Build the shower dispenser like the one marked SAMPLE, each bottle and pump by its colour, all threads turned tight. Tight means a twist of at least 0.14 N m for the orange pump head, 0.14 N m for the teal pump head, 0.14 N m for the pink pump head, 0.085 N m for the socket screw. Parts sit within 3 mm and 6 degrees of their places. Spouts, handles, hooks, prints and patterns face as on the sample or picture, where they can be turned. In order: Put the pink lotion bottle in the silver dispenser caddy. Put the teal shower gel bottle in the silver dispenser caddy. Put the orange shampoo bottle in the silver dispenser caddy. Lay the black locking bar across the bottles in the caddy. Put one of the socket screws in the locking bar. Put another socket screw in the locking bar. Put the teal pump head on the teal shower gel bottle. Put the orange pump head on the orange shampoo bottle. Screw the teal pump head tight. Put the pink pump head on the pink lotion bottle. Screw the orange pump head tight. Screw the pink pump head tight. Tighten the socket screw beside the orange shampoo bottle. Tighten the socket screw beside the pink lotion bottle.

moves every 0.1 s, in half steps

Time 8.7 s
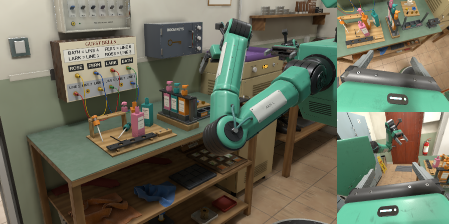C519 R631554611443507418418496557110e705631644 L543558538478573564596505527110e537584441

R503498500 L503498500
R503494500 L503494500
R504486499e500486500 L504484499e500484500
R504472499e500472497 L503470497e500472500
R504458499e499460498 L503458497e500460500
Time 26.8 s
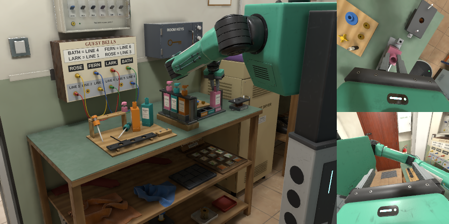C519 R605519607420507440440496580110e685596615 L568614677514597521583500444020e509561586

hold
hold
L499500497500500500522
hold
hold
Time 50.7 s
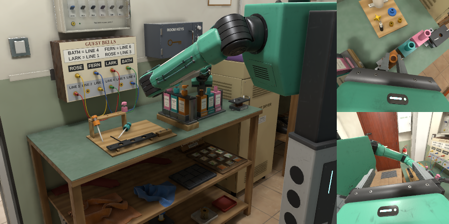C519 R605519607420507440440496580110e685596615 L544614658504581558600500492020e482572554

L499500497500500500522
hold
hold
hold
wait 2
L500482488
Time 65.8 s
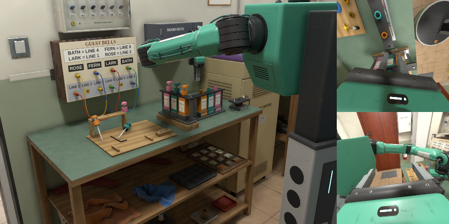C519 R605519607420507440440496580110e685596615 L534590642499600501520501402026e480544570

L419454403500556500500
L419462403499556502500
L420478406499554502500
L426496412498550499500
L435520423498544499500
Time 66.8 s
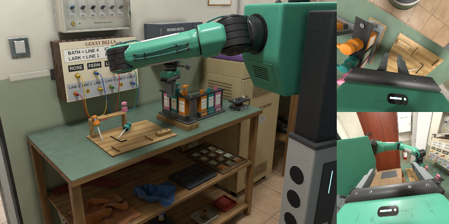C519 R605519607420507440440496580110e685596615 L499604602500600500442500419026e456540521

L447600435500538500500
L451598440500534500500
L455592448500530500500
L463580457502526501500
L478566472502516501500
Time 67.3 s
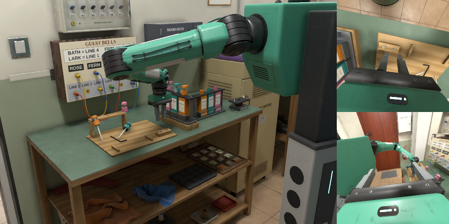C519 R605519607420507440440496580110e685596615 L487629588500600500421500438026e456542506

L493546488
L499524497
L503506499
hold
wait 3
L504498500
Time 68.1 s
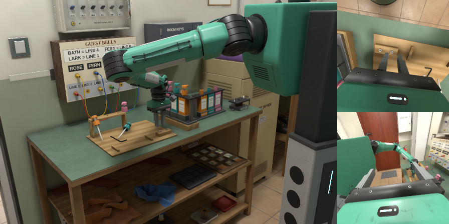C519 R605519607420507440440496580110e685596615 L486633587500600500421500439026e456544505

L506498502
hold
hold
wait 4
L501508498499502502500
L500518500
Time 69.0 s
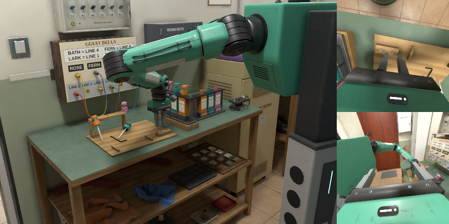C519 R605519607420507440440496580110e685596615 L487634588500600500421500439026e456545506

L502528501
L502530501
L502528501
L500522500
L501512498
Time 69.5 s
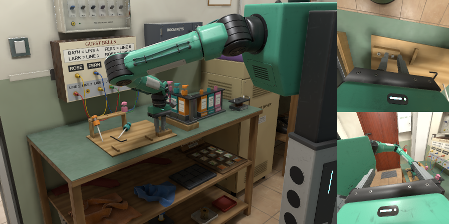C519 R605519607420507440440496580110e685596615 L486642588500600500420499440026e457548508

hold
hold
L503496499500500500474
hold
hold
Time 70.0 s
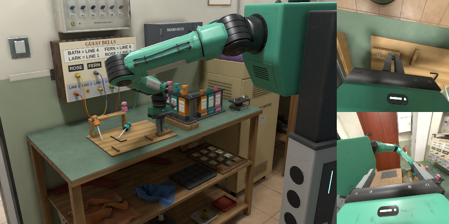C519 R605519607420507440440496580110e685596615 L487642588500600500420499440009e457548508

hold
L501498498
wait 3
L503480499
L503460499
L508442505500496500500
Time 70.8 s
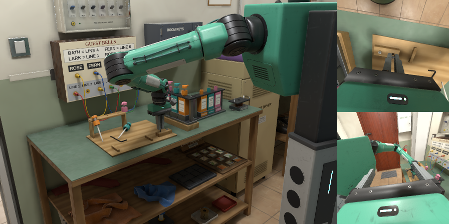C519 R605519607420507440440496580110e685596615 L486637588500600500420499439009e457547507

L517432514500492500500e495478511
L533418530500484500500
L543408544500476500500
L552398552500470500500
L555394554500468500500
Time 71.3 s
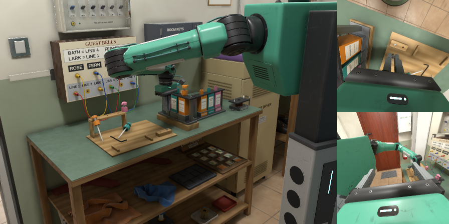C519 R605519607420507440440496580110e685596614 L496614598500600500434500425009e456543514

L557392555498468499500
L559394557498466499500
L558396558500466500500
L558400561500466500500
L558414558500466500500
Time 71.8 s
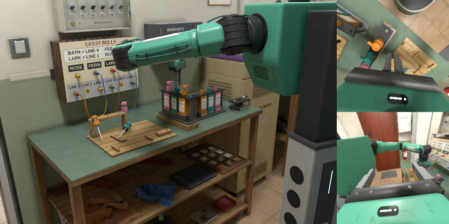C519 R605519607420507440440496580110e685596615 L511587614500600500460500408009e459540534

L558434558500466500500
L561462560500464500500
L567488566500462500500
L576506577500456500500
L584516587500450500500
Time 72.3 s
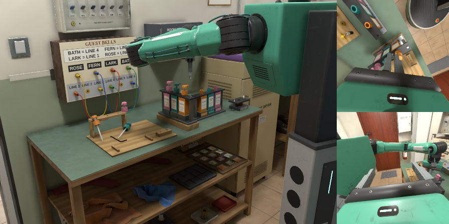C519 R605519607420507440440496580110e685596615 L528582633500600499495499400009e470540557

L588520592502448501500
L588522592502446501500
L590526593502446501500
L588528592502446501500
L587530594503446499500
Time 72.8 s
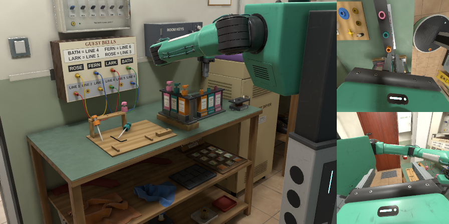C519 R605519607420507440440496580110e685596615 L552589657499600498543499410009e493544582

L587530594503448499500
L585534590503448499500
L584536587502450501500
L570538576502456501500
L556536562502466501500
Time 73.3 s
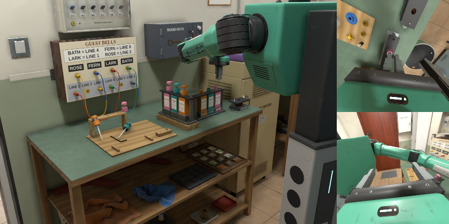C519 R605519608420507440440496580110e685596615 L573598679500600498577499436009e523545598

L535534541503476499500
L520530525503484499500
L505534510
L501536503
L499524497
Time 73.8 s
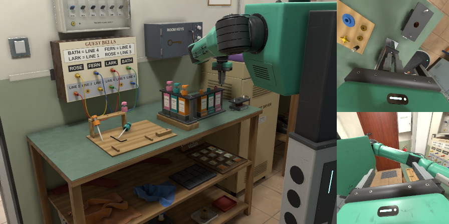C519 R605519607420507440440496580110e685596615 L577607685500600499583500444009e536547601

hold
L498498496
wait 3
L496498495
L495498492
hold
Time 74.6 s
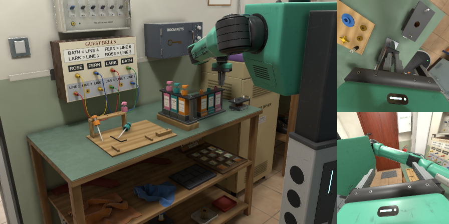C519 R605519607420507440440496580110e685596614 L577608684500600499583500444009e535547601

hold
L499496497
hold
hold
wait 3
L498504499
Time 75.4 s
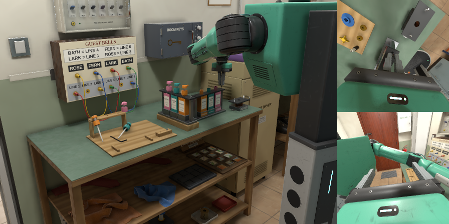C519 R605519607420507440440496580110e685596615 L577608684500600499582500443009e535547601

L497510501
L498514499
L499510497
L499508497
L498504496
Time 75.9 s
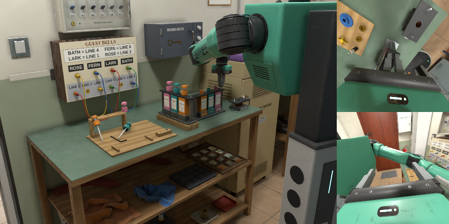C519 R605519607420507440440496580110e685596615 L577611685500600499582500443009e536548601

L498506496
L498506496
L500504496
hold
hold
hold
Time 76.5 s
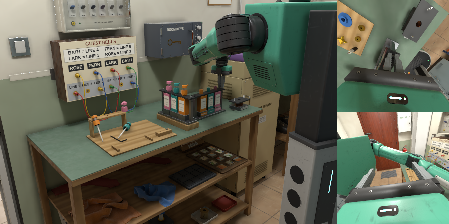C519 R605519607420507440440496580110e685596614 L577612684500600499582500443009e537549600

L498500499502528501500
L499500497502560501500
L499502497501590498500
L499502497501608498500
L498502496500618500500
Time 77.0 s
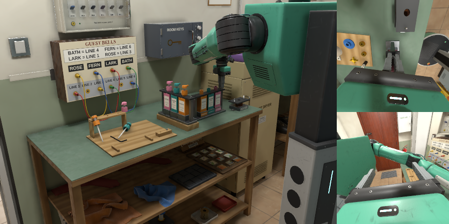C519 R605519607420507440440496580110e685596614 L577612684500600499538500408009e536548601

L499502497500622500500
L499502497500622500500
L499502497501622498500
L499502497500620500500
L499502497500620500500
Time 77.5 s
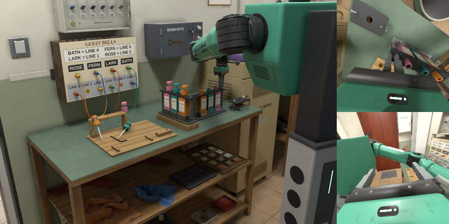C519 R605519607420507440440496580110e685596614 L577612685499600499436498423009e537545601

L499502497500622500500
L499502497501618498500e504504500
L498502496501602498500
L498502496500580500518
L498502496500546500500
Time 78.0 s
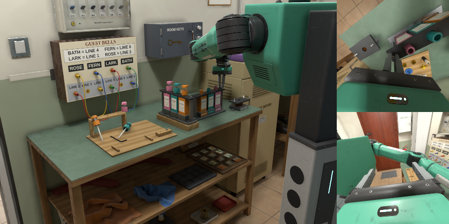C519 R605519607420507440440496580110e685596615 L577612685498600499400498507014e536544602

L499500497500518500500
hold
hold
hold
hold
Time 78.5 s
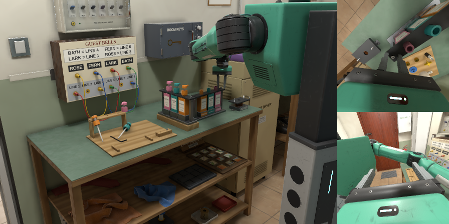C519 R605519607420507440440496580110e685596615 L577612685498600499401498514027e536544602

L498480496
L499462494
L497454493
L493458488500496500500
L482458477500490500500
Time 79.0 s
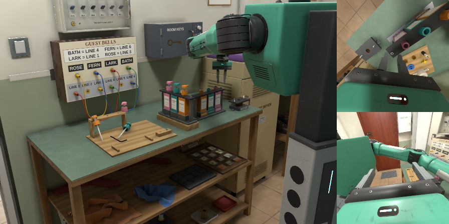C519 R605519607420507440440496580110e685596615 L576604683498600499401498512027e533541602

L467456462500486500500
L452456445501480498500
L437458431501474498500
L425464417498468499500
L417466407498462499500e390506442
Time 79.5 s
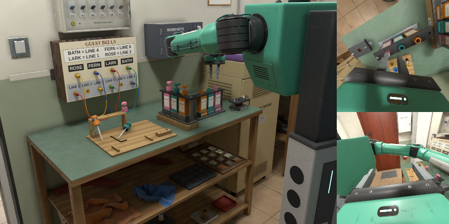C519 R605519607420507440440496580110e685596615 L561594667498600500401498490027e509538594

L414466400498460499500
L413468399500460500500
L411468401500460500500
L410468400498458499500
L411468401498460499500
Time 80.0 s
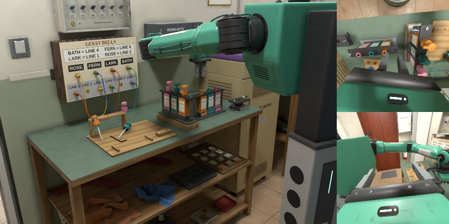C519 R605519607420507440440496580110e685596614 L538585642499600501411500455027e481538573

L413470402497460501500
L413474402497460501500
L420480406498462499500
L428488419498466499500
L442498435498474499500
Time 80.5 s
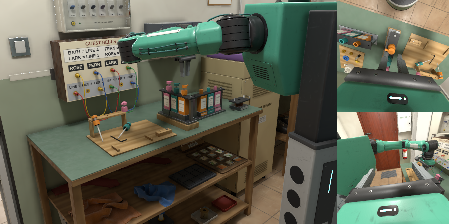C519 R605519607420507440440496580110e685596615 L517580619500600500430500428027e463535547

L457516451500480500500
L466538460499484502500
L466566460497482501500
L459586453500480500500
L455600448500480500500
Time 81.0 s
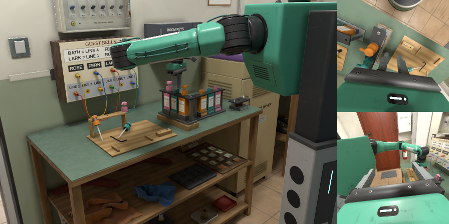C519 R605519607420507440440496580110e685596615 L507596608500600500443500418027e458539530

L453608447500480500500
L457610449500478500500
L459608450500478500500
L463600457500482500500
L470590465500486500500
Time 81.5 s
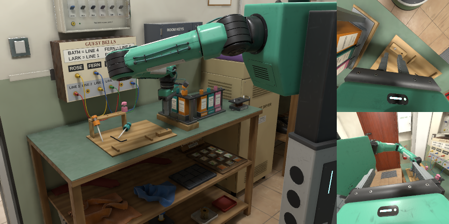C519 R605519607420507440440496580110e685596615 L496624595500600499459499409027e457545515

L483570478502492501500
L495548490502496501500
L499524497
hold
hold
hold
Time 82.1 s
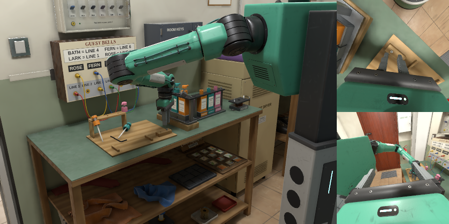C519 R605519607420507440440496580110e685596615 L494633593500600500461500408027e457548513

hold
hold
L505498503
hold
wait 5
L503508499
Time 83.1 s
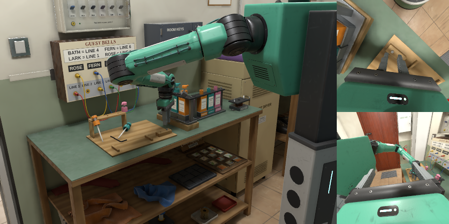C519 R605519607420507440440496580110e685596615 L494633594500600500461500408027e457549513

L503518499
L503526499
L503528499
L503528499
L503522499
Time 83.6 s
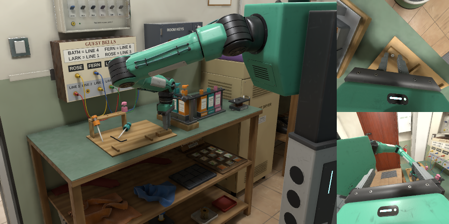C519 R605519607420507440440496580110e685596615 L495640594500600500461500408027e458552515

L503512499
hold
hold
L501498498500500500474
hold
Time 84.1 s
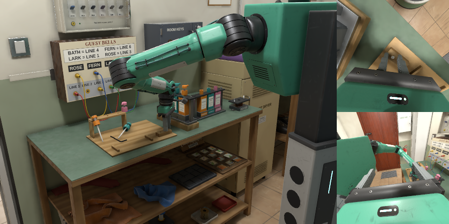C519 R605519607420507440440496580110e685596615 L495642594500600500461500408021e459552515

hold
hold
hold
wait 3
L501480498e496486502
L503460499500498500500
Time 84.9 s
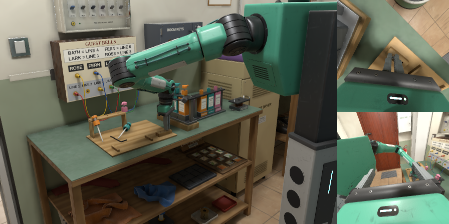C519 R605519607420507440440496580110e685596614 L494640594500600500461500408008e459551515

L507438504500494500500
L513428513500490500500
L522412526500480500500
L530400538500472500500
L536388547500468500500
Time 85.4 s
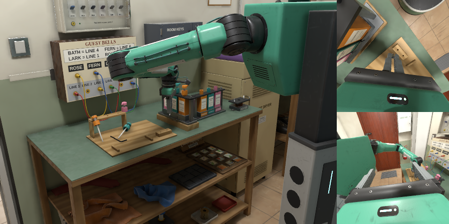C519 R605519607420507440440496580110e685596614 L499618601500600500477500403008e457546518

L540384549498464499500
L540380549498462499500
L540384549500464500500
L538394545500466500500e510472566
L538404545500466500500
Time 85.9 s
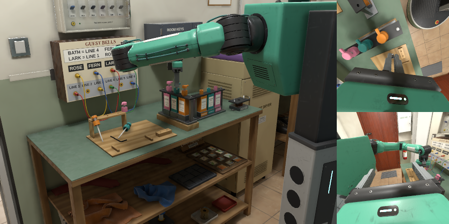C519 R605519607420507440440496580110e685596614 L509589614500600500510500401008e459541533

L542426553499460502500
L548450562499454502500
L553478569500448500500
L553504569500448500500
L551536566500452500500
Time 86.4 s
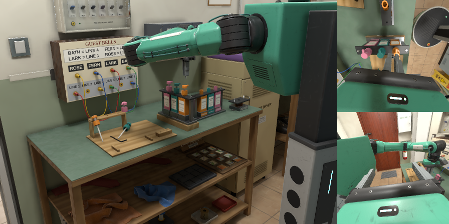C519 R605519607420507440440496580110e685596614 L522582631500600499551499414008e467539554

L548560562502454501500
L548574562502452501500
L547576561503454499500
L539570551503462499500
L527560536502472501500
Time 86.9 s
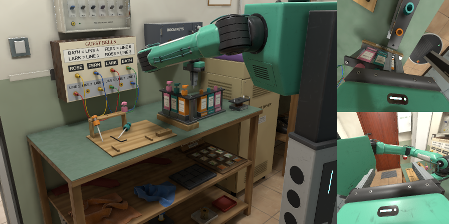C519 R605519607420507440440496580110e685596614 L533600646500600500579500439008e480549568

L516552520502484501500
L506542506
L501524498
L499508497
hold
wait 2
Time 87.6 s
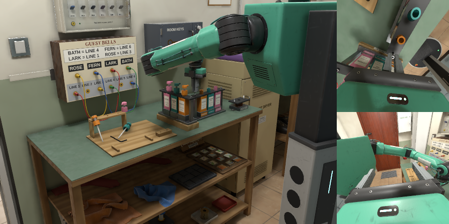C519 R605519607420507440440496580110e685596614 L534608648499600500582501443008e483553570

hold
L498498496
hold
hold
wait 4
L503504499
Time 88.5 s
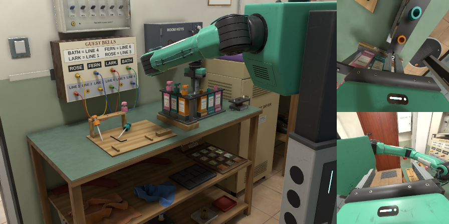C519 R605519607420507440440496580110e685596614 L534608648499600500582501443008e483553569

L503510499
L503514499
L501512498
L501508498
L501506498
